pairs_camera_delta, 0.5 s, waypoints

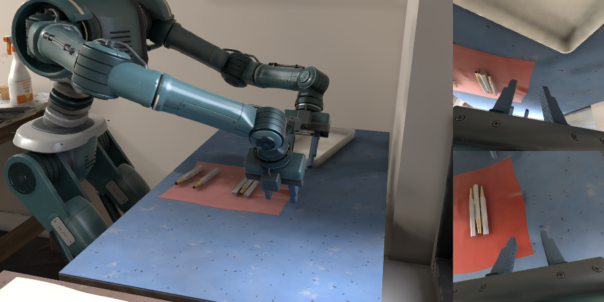R 112 89 1109, 19 61 77, 94 12 -33, 42. L 173 24 1289, -20 94 -27, 95 11 -30, 42. Base. Camera 475, 1 -95 -32

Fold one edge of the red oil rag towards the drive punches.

R: position x=-3 y=+26 z=+11 rotation rx=+0.0 ry=+0.0 rz=-0.1 grip=+1 | L: position x=-6 y=+27 z=+12 rotation rx=+0.0 ry=+0.0 rz=+0.0 | base forward=+0 left=+0 turn_left=+0.0
